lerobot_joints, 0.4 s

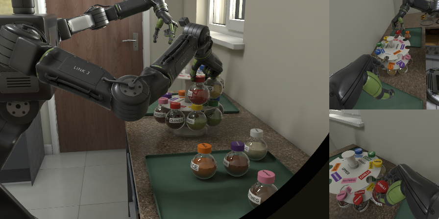R joints 65 25 -45 85 71 -71 37, 577 -21 253, -19 53 -83, 95 33 -1, 22, tips 16 21 124, 15 69 125, 7 45 62, -10 42 56, -22 42 51. L joints 104 56 -85 53 127 -95 -39, 513 379 339, -26 -22 -94, -64 77 0, 48, tips 15 -4 124, 15 -89 126, 7 -43 74, -10 -40 66, -22 -39 59. Torso joints 448. Base. Camera 264 -1141 489, 16 94 -29, 99 -17 0
{"right_j1.pos": 65.1, "right_j2.pos": 24.6, "right_j3.pos": -44.9, "right_j4.pos": 84.8, "right_j5.pos": 70.8, "right_j6.pos": -71.1, "right_j7.pos": 37.1, "right_grip.pos": 22, "right_thumb_x.pos": 15.6, "right_thumb_y.pos": 20.7, "right_thumb_z.pos": 124.0, "right_index_x.pos": 14.8, "right_index_y.pos": 69.4, "right_index_z.pos": 125.1, "right_middle_x.pos": 6.6, "right_middle_y.pos": 45.0, "right_middle_z.pos": 62.2, "right_ring_x.pos": -10.4, "right_ring_y.pos": 42.2, "right_ring_z.pos": 56.2, "right_little_x.pos": -21.8, "right_little_y.pos": 41.6, "right_little_z.pos": 51.0, "left_j1.pos": 103.8, "left_j2.pos": 56.4, "left_j3.pos": -85.4, "left_j4.pos": 53.2, "left_j5.pos": 126.9, "left_j6.pos": -95.4, "left_j7.pos": -39.0, "left_grip.pos": 50, "left_thumb_x.pos": 15.5, "left_thumb_y.pos": -3.7, "left_thumb_z.pos": 124.1, "left_index_x.pos": 14.9, "left_index_y.pos": -89.1, "left_index_z.pos": 125.6, "left_middle_x.pos": 6.6, "left_middle_y.pos": -43.3, "left_middle_z.pos": 74.2, "left_ring_x.pos": -9.9, "left_ring_y.pos": -40.4, "left_ring_z.pos": 65.8, "left_little_x.pos": -21.6, "left_little_y.pos": -39.3, "left_little_z.pos": 59.3, "t1.pos": 447.9, "forward.pos": 0.0, "left.pos": 0.0, "turn_left.pos": 0.0}

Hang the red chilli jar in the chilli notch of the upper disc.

{"right_j1.pos": 65.6, "right_j2.pos": 23.1, "right_j3.pos": -45.4, "right_j4.pos": 84.7, "right_j5.pos": 69.1, "right_j6.pos": -70.6, "right_j7.pos": 38.8, "right_grip.pos": 7, "right_thumb_x.pos": 16.6, "right_thumb_y.pos": 39.8, "right_thumb_z.pos": 119.2, "right_index_x.pos": 17.6, "right_index_y.pos": 50.4, "right_index_z.pos": 119.9, "right_middle_x.pos": 6.6, "right_middle_y.pos": 45.0, "right_middle_z.pos": 62.2, "right_ring_x.pos": -10.1, "right_ring_y.pos": 42.0, "right_ring_z.pos": 56.4, "right_little_x.pos": -21.1, "right_little_y.pos": 40.9, "right_little_z.pos": 51.2, "left_j1.pos": 103.9, "left_j2.pos": 56.5, "left_j3.pos": -85.4, "left_j4.pos": 53.4, "left_j5.pos": 126.8, "left_j6.pos": -95.3, "left_j7.pos": -38.9, "left_grip.pos": 49, "left_thumb_x.pos": 15.5, "left_thumb_y.pos": -3.0, "left_thumb_z.pos": 123.9, "left_index_x.pos": 14.9, "left_index_y.pos": -89.6, "left_index_z.pos": 125.5, "left_middle_x.pos": 6.7, "left_middle_y.pos": -43.3, "left_middle_z.pos": 73.6, "left_ring_x.pos": -9.9, "left_ring_y.pos": -40.4, "left_ring_z.pos": 65.5, "left_little_x.pos": -21.0, "left_little_y.pos": -39.4, "left_little_z.pos": 58.8, "t1.pos": 447.8, "forward.pos": 0.0, "left.pos": 0.1, "turn_left.pos": 0.0}
